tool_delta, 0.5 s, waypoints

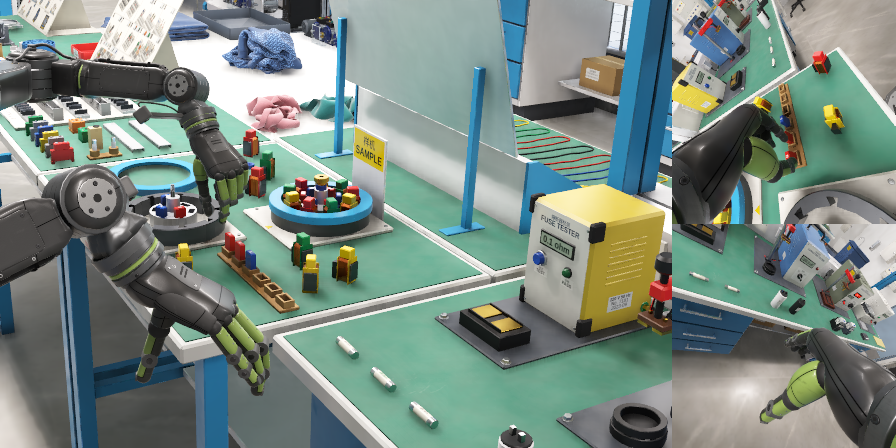R -123 541 903, 0 100 0, 100 -1 3, 96, tips 15 -12 123, 21 106 124, 4 106 125, -13 107 122, -28 104 102. L -188 642 1605, 0 100 1, -66 -1 76, 15, tips 15 -26 124, 15 -68 126, 6 -44 74, -10 -40 66, -21 -39 60. Base. Camera 733, 1 38 93, 100 -3 0

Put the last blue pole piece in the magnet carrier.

R499501500500500500500 L490410520500500523499t500500500i500501500m500500500r500500500l500500500 B500500500
